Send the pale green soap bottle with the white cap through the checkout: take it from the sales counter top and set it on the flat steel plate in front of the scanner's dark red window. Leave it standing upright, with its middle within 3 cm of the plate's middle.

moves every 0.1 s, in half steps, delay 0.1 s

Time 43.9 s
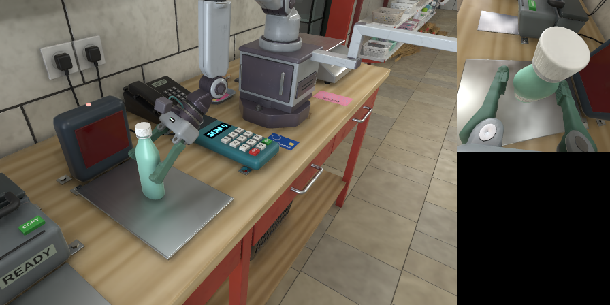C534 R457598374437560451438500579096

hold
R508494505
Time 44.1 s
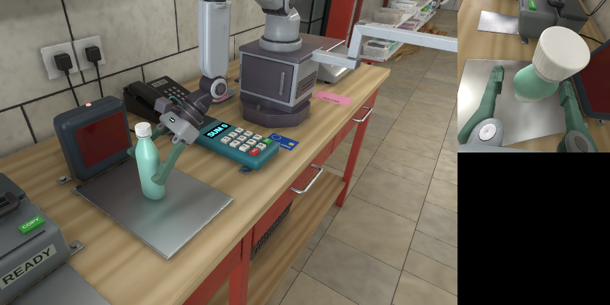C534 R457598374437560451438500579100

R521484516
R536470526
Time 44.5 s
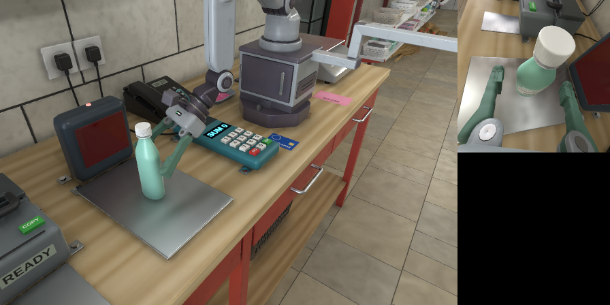C534 R461595378437560451438500579100

R555434543
R545438537
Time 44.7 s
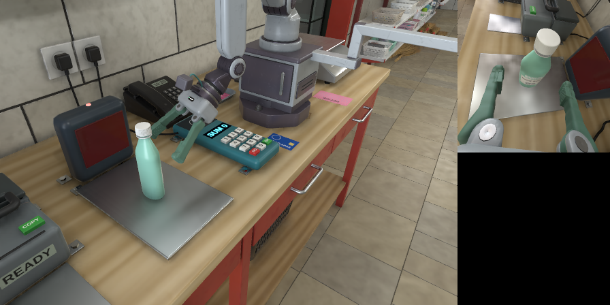C534 R468588383437560451438500579100

R531452525
R517470514
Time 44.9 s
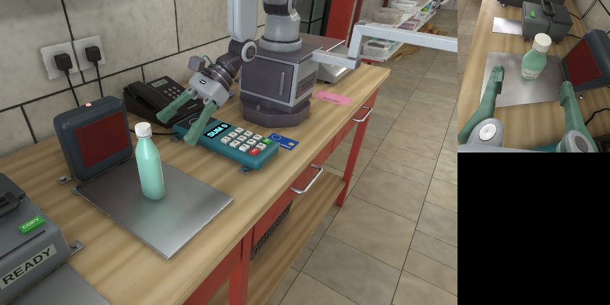C534 R473581387437560451438500579100

R507488507
R502498501
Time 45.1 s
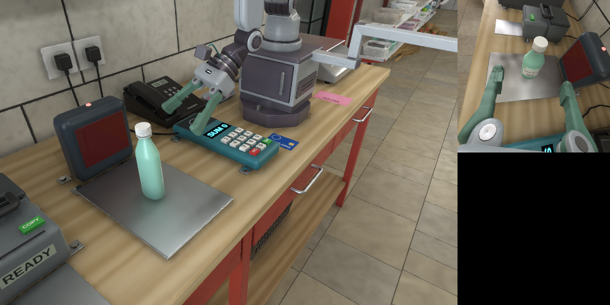C534 R475577389437560451438500579100

hold
hold
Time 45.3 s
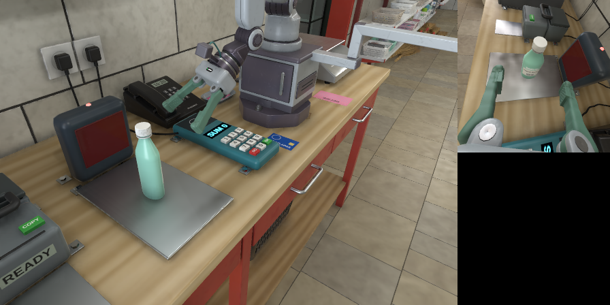C534 R475577389437560451438500579100

hold
hold
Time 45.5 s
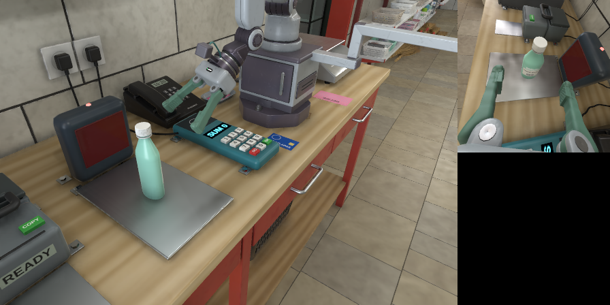C534 R475577389437560451438500579100

hold
hold
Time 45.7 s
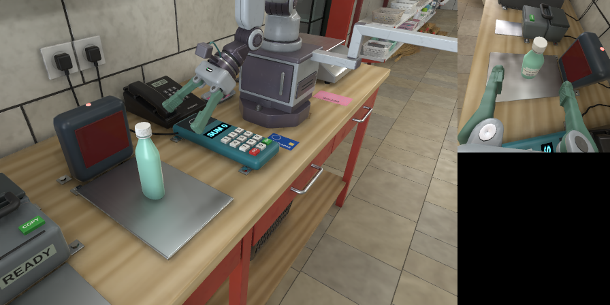C534 R475577389437560451438500579100

hold
hold
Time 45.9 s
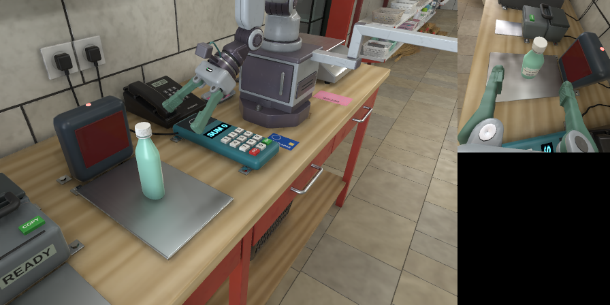C534 R475577389437560451438500579100

done
